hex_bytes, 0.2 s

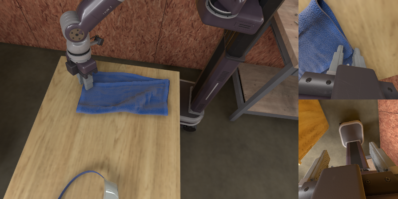R 78 388 904, 0 100 0, 18 0 98, 94. L -157 597 402, 0 99 -12, -73 8 68, 24. Camera 1635, 10 86 50, 99 -12 0

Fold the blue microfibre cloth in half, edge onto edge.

8008008008008008000008027C480C80680A801CBC
